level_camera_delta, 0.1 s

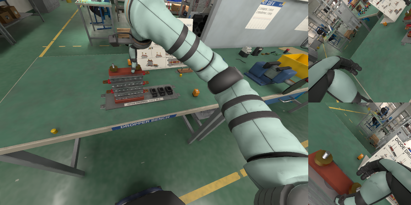R -55 222 382, 0 100 1, -29 -1 96, 58, tips 29 4 104, 20 74 105, 5 75 105. L -448 78 109, 1 100 0, 9 0 -100, 72, tips 12 3 105, 21 -82 105, 5 -82 105. Base. Camera 398, 7 76 65, 100 -9 0

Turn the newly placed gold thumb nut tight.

R507500499500500500500t487500501i500501500m500500500 L503499501500500500499t500500500i500499500m500500500
